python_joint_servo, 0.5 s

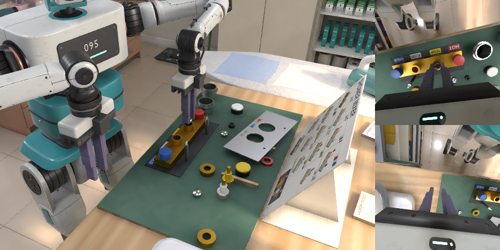R joints 110 52 -95 120 -74 94 -124, 374 -204 172, 0 0 -100, -20 98 0, 26. L joints 103 56 -103 133 95 -84 83, 328 202 87, 0 0 -100, -13 99 0, 20. Torso joints 392. Base. Camera 944 -594 762, -50 65 -57, 79 62 0
right.servo_j([1.923, 0.912, -1.650, 2.098, -1.286, 1.636, -2.159])
right.gripper.move(0.026)
left.servo_j([1.803, 0.976, -1.790, 2.314, 1.654, -1.462, 1.451])
left.gripper.move(0.020)
torso.move(0.392)
base.move(0.000, 0.000, 0.000)

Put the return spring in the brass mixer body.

left.servo_j([1.776, 0.975, -1.806, 2.315, 1.616, -1.443, 1.455])
left.gripper.move(0.000)
